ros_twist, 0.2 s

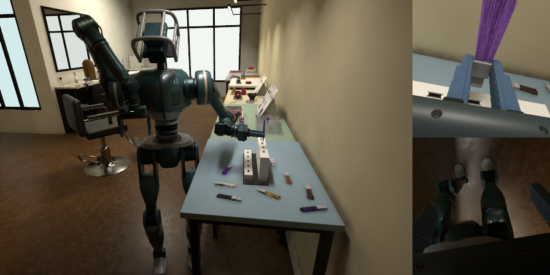R 259 -127 260, 0 0 -100, 0 -100 0, 110. L 241 477 202, 29 95 -11, 96 -29 1, 21. Base. Camera 1306 48 619, -92 13 -36, 15 99 -2

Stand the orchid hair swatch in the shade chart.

right_twist: {linear: {x: 0.000, y: 0.000, z: 0.000}, angular: {x: 0.00, y: 0.00, z: 0.00}}
right_gripper: {position: 0.110}
left_twist: {linear: {x: 0.005, y: -0.008, z: -0.044}, angular: {x: 0.00, y: 0.00, z: 0.00}}
left_gripper: {position: 0.010}
cmd_vel: {linear: {x: 0.000, y: 0.000}, angular: {z: 0.00}}
